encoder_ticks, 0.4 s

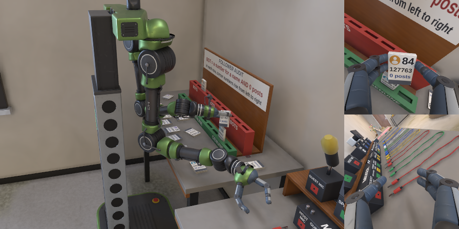R joints 49 -11 109 115 15 11, 326 -681 95, -9 -92 -37, -83 27 -49, 65, tips 0 -42 145, 12 41 147, -12 41 147. L joints -68 4 112 118 56 -10, 450 -139 183, 88 28 -38, 39 -88 27, 54, tips 0 36 145, 12 -35 147, -12 -35 147. Torso joints 566. Base. Camera -199 -1367 824, 26 87 -43, 96 -29 1
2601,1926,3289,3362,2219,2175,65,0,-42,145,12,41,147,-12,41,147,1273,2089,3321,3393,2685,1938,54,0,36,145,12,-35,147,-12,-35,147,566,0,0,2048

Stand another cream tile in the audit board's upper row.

2602,1926,3288,3362,2218,2175,65,0,-42,145,12,41,147,-12,40,147,1447,2022,3324,3705,2318,1399,38,0,26,144,12,-27,146,-12,-27,146,566,0,0,2048
